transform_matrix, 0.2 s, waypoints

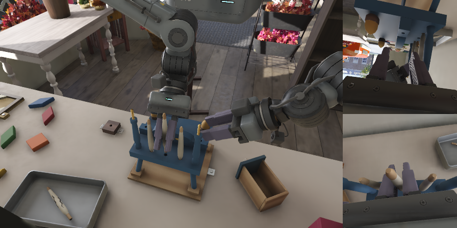R 529 10 183, 77 9 -64, 11 -99 0, 15. L 450 103 197, 0 -82 -57, 100 0 0, 40. Base. Camera 830 139 587, -69 -25 -68, -33 94 -1
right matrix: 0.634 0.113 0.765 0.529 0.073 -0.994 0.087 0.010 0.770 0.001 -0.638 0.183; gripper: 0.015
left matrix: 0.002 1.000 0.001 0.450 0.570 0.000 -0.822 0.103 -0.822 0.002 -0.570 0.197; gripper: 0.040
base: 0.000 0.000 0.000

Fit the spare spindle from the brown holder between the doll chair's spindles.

right matrix: 0.635 0.113 0.764 0.530 0.072 -0.994 0.086 0.011 0.769 0.001 -0.639 0.176; gripper: 0.000
left matrix: 0.002 1.000 0.001 0.450 0.570 0.000 -0.822 0.103 -0.822 0.003 -0.570 0.197
